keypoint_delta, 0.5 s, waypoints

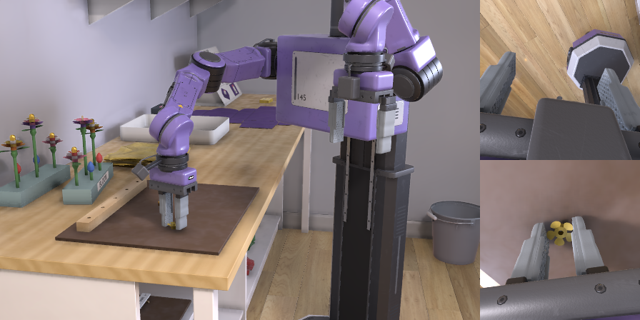R -144 457 1201, 0 100 0, -85 0 53, 28. L 210 230 1003, 0 100 0, -64 0 77, 94. Base. Camera 484, 0 26 97, 100 0 0

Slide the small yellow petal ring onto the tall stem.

R460430550496500502504500498 L501499501499501500499501500 B500500500
